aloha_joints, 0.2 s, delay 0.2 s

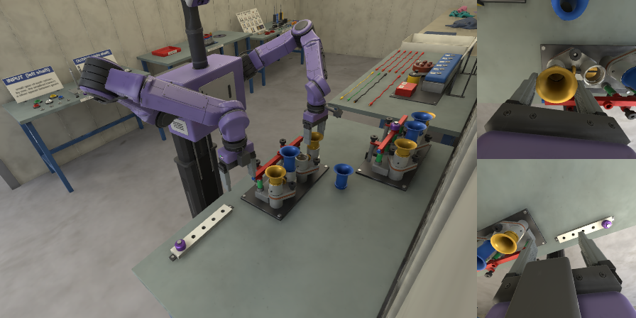R joints 158 43 22 118 -31 -77 74, 438 -261 249, 0 0 -100, -24 -97 0, 84. L joints 125 41 49 111 87 79 22, 468 172 175, 0 0 -100, -21 -98 0, 71. Torso joints 811. Base. Camera 876 -712 781, -56 58 -59, 77 63 -10
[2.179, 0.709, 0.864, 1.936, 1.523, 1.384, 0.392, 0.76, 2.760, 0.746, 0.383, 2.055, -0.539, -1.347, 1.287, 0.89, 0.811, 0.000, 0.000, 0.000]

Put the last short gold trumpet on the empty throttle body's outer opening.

[2.164, 0.706, 0.860, 1.933, 1.516, 1.370, 0.401, 0.64, 2.758, 0.745, 0.384, 2.053, -0.539, -1.347, 1.286, 0.89, 0.811, 0.000, 0.000, 0.000]
